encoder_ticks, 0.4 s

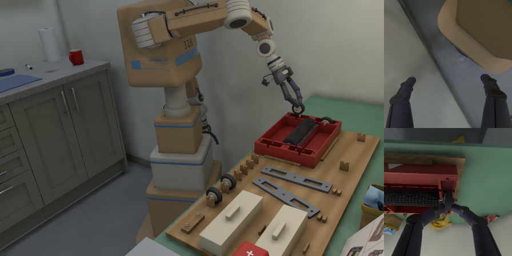R joints 102 -4 -122 79 -70 -14 109, 520 -134 932, 50 -22 -84, 41 91 0, 8, tips 0 -12 146, 0 13 146. L joints -17 12 -16 39 -4 -14 61, 47 333 463, 9 0 -100, -76 -65 -6, 126, tips 0 75 146, 0 -74 147. Torso joints 528. Base. Camera 438 -1322 1409, -25 87 -43, 97 23 -9
3214,1998,661,2946,1253,1888,3286,8,0,-12,146,0,13,146,1854,2182,1866,2497,1998,1888,2738,126,0,75,146,0,-74,147,528,0,0,2048

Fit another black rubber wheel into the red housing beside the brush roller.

3214,2005,661,2953,1254,1884,3287,0,0,4,138,0,-11,134,1854,2182,1866,2497,1998,1888,2738,126,0,75,146,0,-74,147,528,0,0,2048
